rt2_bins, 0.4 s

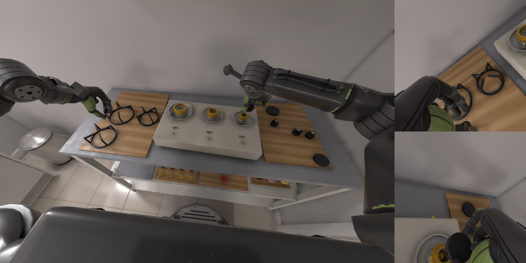R 533 -166 148, 0 1 -100, 77 -64 -1, 25, tips 16 20 107, 17 75 107, 6 45 63, -10 42 56, -22 42 51. L 402 382 195, 0 0 -100, -100 -1 0, 13, tips 15 -33 124, 24 -61 125, 6 -61 125, -10 -40 66, -21 -39 59. Base. Camera 96 10 544, 59 6 -80, 10 -99 0

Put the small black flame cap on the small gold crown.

0 128 130 118 128 128 128 228 128 128 128 128 128 128 128 128 128 128 128 128 128 128 128 128 127 128 128 128 128 222 128 128 128 128 128 128 128 128 128 128 128 128 128 128 128 128 128 128
